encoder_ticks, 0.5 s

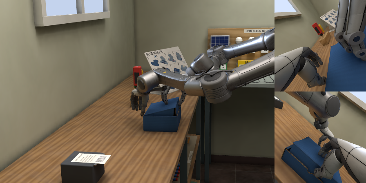R joints 65 37 -78 115 23 -81 87, 639 -4 109, 16 3 -99, 97 16 16, 48, tips 14 21 134, 25 84 135, 7 86 135, -11 84 132. L joints 62 26 -53 68 80 -43 -21, 799 -1 67, 12 -22 -97, -48 84 -25, 41, tips 14 -21 134, 25 -79 136, 6 -78 135, -11 -79 131. Torso joints 720. Base. Camera 440 1839 566, 19 -96 -21, -98 -19 -3
2786,2467,1165,3359,2307,1130,3041,48,14,21,134,25,84,135,7,86,135,-11,84,132,2756,2347,1444,2819,2957,1553,1804,41,14,-21,134,25,-79,136,6,-78,135,-11,-79,131,720,0,0,2048

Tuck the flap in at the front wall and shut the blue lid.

2844,2446,1202,3283,2610,1119,2949,47,13,18,134,25,80,135,7,83,136,-11,84,132,2755,2348,1445,2819,2956,1555,1805,40,14,-23,134,25,-79,136,6,-78,135,-11,-80,131,721,0,0,2048
